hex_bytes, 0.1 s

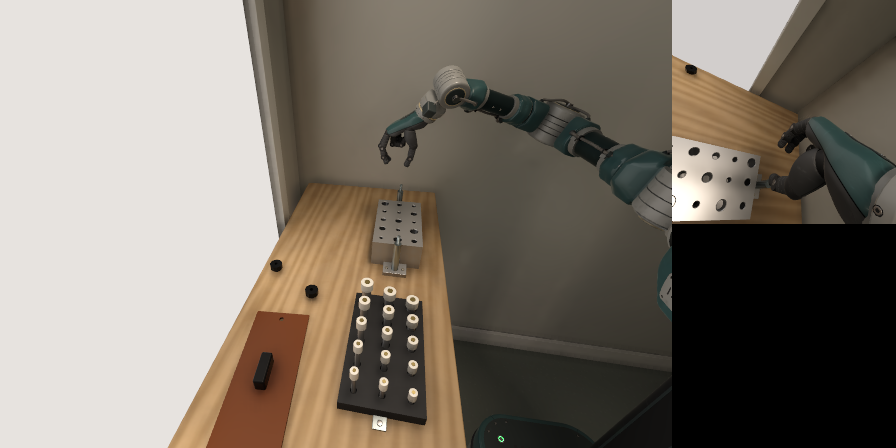R 163 371 806, 0 100 0, -88 0 48, 40, tips 15 19 125, 23 75 125, 6 74 125, -10 40 66, -21 39 60. Base. Camera 1439, -1 59 81, 100 1 0

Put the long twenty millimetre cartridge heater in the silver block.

7F181981F800800800930800800800800800800800800800800800800800800800800800800
